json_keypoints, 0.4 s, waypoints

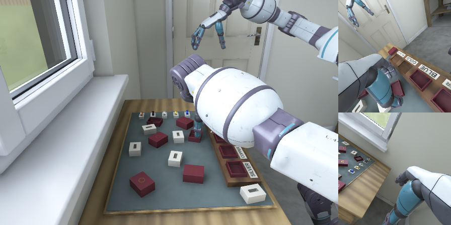R 589 -512 264, 0 0 -100, 100 0 0, 119, tips 21 -14 152, 30 130 154, 6 130 155. L 710 -53 65, -1 0 -100, 27 96 0, 66, tips 21 -15 153, 33 -101 155, 9 -101 155. Base. Camera 843 619 452, -4 -90 -44, -100 5 -1
{"right": {"points": [589.2, -512.3, 383.9, 519.6, -512.5, 263.9, 658.6, -512.5, 263.8], "thumb": [21.3, -13.6, 151.9], "index": [29.9, 129.6, 153.6], "middle": [5.8, 130.3, 154.5]}, "left": {"points": [710.3, -52.9, 184.6, 721.3, -11.5, 64.6, 697.9, -93.9, 64.6], "thumb": [21.2, -15.0, 153.4], "index": [33.4, -100.7, 154.8], "middle": [9.3, -101.4, 155.1]}, "base": [0.0, 0.0, 0.000]}

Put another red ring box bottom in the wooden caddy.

{"right": {"points": [589.0, -512.3, 384.6, 519.6, -512.4, 264.5, 658.6, -512.3, 264.6], "thumb": [21.2, -13.5, 151.9], "index": [30.0, 129.5, 153.6]}, "left": {"points": [721.3, -57.3, 175.8, 735.0, -16.3, 55.9, 708.5, -98.0, 55.7], "thumb": [21.3, -15.2, 153.4], "index": [33.3, -100.9, 154.8], "middle": [9.3, -101.1, 155.1]}, "base": [0.2, 0.1, 0.000]}
